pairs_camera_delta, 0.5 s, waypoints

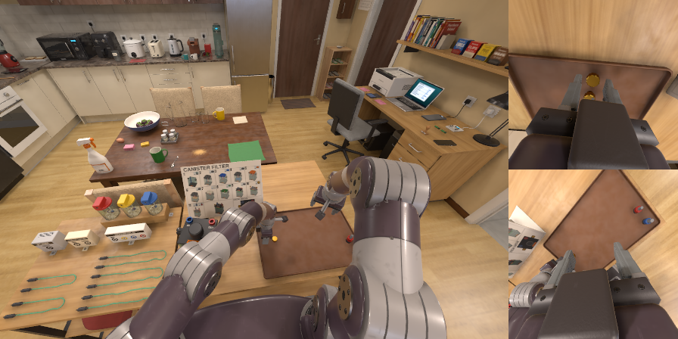R 276 148 765, 8 48 87, 90 34 -28, 74. L 52 333 941, -1 73 68, -4 -68 73, 42. Base. Camera 1689, 0 -72 -69

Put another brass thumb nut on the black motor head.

R: position x=+0 y=+0 z=+0 | L: position x=+1 y=+15 z=+14 rotation rx=+0.4 ry=+0.3 rz=-0.3 | base forward=+0 left=+0 turn_left=+0.0
